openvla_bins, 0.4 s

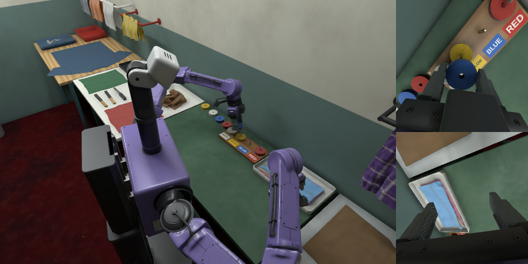R 303 210 841, 31 60 74, -84 54 -9, 93. L 203 -38 1270, 22 80 55, -40 59 -70, 53. Base. Camera 887, -3 -78 -63

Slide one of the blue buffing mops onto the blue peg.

128 128 128 128 128 128 252 155 149 110 128 128 128 143 128 128 128
